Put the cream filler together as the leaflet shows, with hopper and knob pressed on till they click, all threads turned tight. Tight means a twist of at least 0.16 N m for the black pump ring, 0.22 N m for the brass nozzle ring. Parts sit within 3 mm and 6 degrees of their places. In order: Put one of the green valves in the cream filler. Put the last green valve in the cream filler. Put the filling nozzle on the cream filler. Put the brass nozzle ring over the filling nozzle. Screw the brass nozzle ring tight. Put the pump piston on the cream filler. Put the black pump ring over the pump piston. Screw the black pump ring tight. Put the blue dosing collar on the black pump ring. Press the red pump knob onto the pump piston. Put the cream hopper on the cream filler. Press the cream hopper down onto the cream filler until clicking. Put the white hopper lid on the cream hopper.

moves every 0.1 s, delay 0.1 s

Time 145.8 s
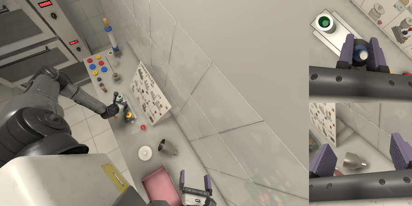C569 R544656228516535592599500483094e471638136 L442719335530571564590500457024e388616319 E545569

hold
hold
L500500500
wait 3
L500500500500500500510
L500500500500500500509
hold
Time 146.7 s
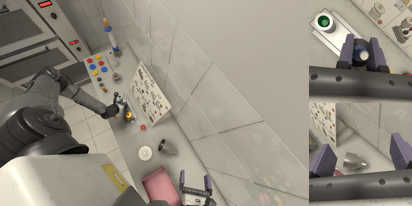C569 R544656228516535592599500483094e471638136 L442720335530571564590500457026e388617319 E545569

hold
L500495500500500500509
L500484500
L502473497
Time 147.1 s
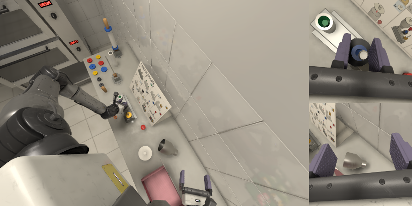C569 R544656228516535592599500483094e471638136 L442719335530571563590500457033e388616319 E545569

L505465488500502500500
L510469476500503499529
L514485463500505500500
L519501454500506500500
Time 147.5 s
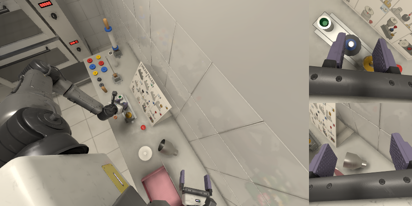C569 R544656228516535592599500483094e471638136 L444706330532571563589500455048e384609321 E545569

L523509452500507500500
L527511456500507500500
L532511461500507500500e520531490
L538512466500508500500
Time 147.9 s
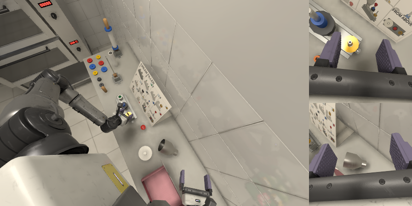C569 R544656228516535592599500483094e471638136 L453708311538571560584500446062e387619317 E545569

L543513474500508500500
L543518481500508500500
L539528485500507500500
L529537489500505500500
